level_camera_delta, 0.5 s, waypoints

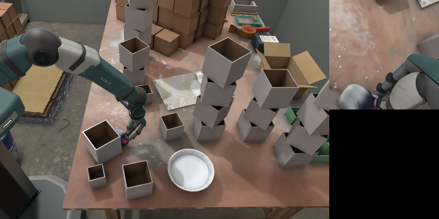R -85 877 623, -46 80 -38, 62 60 51, 0, tips 12 37 124, 23 45 124, 5 49 126. Base. Camera 1709, 6 74 67, 100 -8 0

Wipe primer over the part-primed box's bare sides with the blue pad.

R490535504500498500500t504516494i496492497m500493496 B500500500
